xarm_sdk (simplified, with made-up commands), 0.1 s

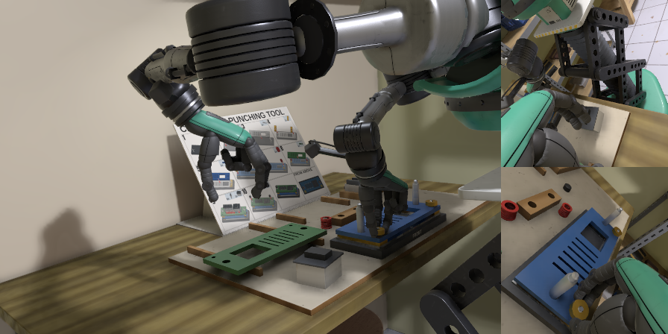R 272 26 867, 1 0 -100, 13 -99 0, 20, tips 14 29 125, 24 64 126, 6 64 126, -10 40 66, -22 39 60. L 341 329 1002, -1 0 -100, 64 77 -1, 53, tips 15 -13 124, 24 -81 125, 6 -81 125, -10 -40 66, -21 -39 60. Base. Camera -220 815 1178, 72 -67 -18, -69 -72 -9
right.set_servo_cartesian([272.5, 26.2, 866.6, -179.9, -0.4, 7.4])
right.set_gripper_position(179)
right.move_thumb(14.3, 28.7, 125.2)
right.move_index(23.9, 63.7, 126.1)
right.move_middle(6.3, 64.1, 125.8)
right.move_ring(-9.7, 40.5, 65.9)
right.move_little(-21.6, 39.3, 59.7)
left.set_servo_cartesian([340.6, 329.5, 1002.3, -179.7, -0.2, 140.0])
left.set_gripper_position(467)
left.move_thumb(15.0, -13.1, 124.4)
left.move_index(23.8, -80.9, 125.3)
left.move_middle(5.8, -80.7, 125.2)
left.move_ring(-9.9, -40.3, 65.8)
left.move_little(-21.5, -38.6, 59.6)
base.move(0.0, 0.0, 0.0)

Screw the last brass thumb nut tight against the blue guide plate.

right.set_servo_cartesian([272.7, 27.2, 866.3, -179.9, -0.4, -1.1])
right.set_gripper_position(32)
right.move_thumb(17.3, 51.7, 117.2)
right.move_index(22.9, 55.8, 123.1)
right.move_middle(6.3, 55.1, 121.8)
right.move_ring(-9.7, 40.5, 62.9)
right.move_little(-20.5, 39.3, 57.7)
left.set_servo_cartesian([340.8, 329.5, 1002.2, -179.7, -0.2, 140.0])
left.move_thumb(15.0, -13.6, 124.3)
left.move_index(23.6, -81.3, 125.3)
left.move_middle(6.2, -80.7, 125.0)
left.move_ring(-9.9, -40.3, 65.4)
left.move_little(-20.9, -38.6, 59.0)
base.move(0.0, 0.1, 0.0)
